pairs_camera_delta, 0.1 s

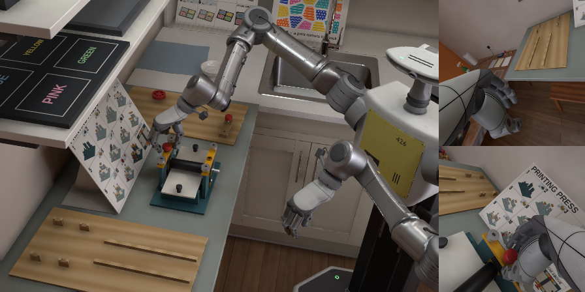R -170 2 1794, -5 79 62, -98 9 -19, 35, tips 14 25 134, 26 76 135, 6 76 135, -11 43 71. L 211 213 1489, -6 79 60, 84 -28 46, 30, tips 15 -28 134, 25 -74 135, 7 -73 135, -11 -74 131. Base. Camera 1235, 6 -80 -60

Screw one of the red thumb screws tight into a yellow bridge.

R: position x=+0 y=-1 z=+1 rotation rx=+0.3 ry=-19.5 rz=-14.9 thumb thumb_x=+0 thumb_y=-1 thumb_z=+0 index index_x=+0 index_y=+0 index_z=+0 middle middle_x=+0 middle_y=+1 middle_z=+0 ring ring_x=+0 ring_y=+0 ring_z=+0 | L: position x=+0 y=+1 z=+0 grip=-1 thumb thumb_x=+0 thumb_y=+0 thumb_z=+0 index index_x=-1 index_y=-1 index_z=+0 middle middle_x=+0 middle_y=+1 middle_z=+0 ring ring_x=+0 ring_y=+0 ring_z=+0 | base forward=+0 left=+0 turn_left=+0.0
